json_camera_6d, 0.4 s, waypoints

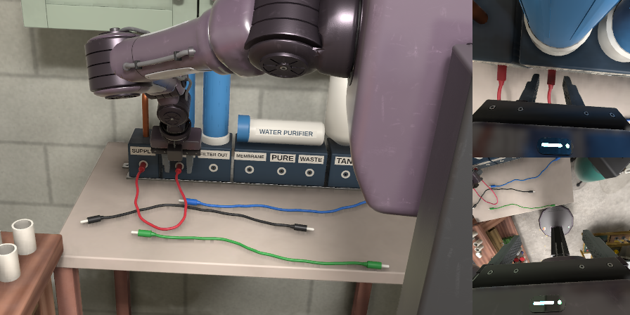R 288 -324 904, -4 90 44, 99 10 -10, 110. L -138 22 1369, -4 63 78, 100 5 1, 41. Base. Camera 686, 4 -90 -44
{"right": {"position": [0.288, -0.324, 0.904], "rotation": [0.136, -0.433, 0.891, 0.990, 0.098, -0.104], "gripper": 0.110}, "left": {"position": [-0.138, 0.022, 1.369], "rotation": [0.034, -0.777, 0.629, 0.999, 0.049, 0.006], "gripper": 0.041}, "base": [0.000, 0.000, 0.000]}

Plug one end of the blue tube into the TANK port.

{"right": {"position": [0.288, -0.324, 0.906], "rotation": [0.136, -0.431, 0.892, 0.990, 0.097, -0.104], "gripper": 0.110}, "left": {"position": [-0.135, 0.014, 1.356], "rotation": [0.082, -0.773, 0.629, 0.997, 0.071, -0.043], "gripper": 0.041}, "base": [0.000, 0.000, 0.000]}
